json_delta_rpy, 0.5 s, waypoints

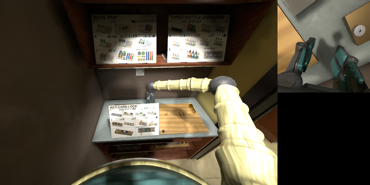R 817 -160 102, -1 0 -100, 73 68 -1, 48. Base. Camera 134 -4 843, 76 -4 -65, -5 -100 0

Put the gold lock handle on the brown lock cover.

{"arm": {"position": {"x": 28.3, "y": -185.9, "z": -8.2}, "rotation": {"roll": 0.3, "pitch": -0.3, "yaw": -0.7}}, "base": {"forward": 0.2, "left": 0.0, "turn_left": 0.0}}
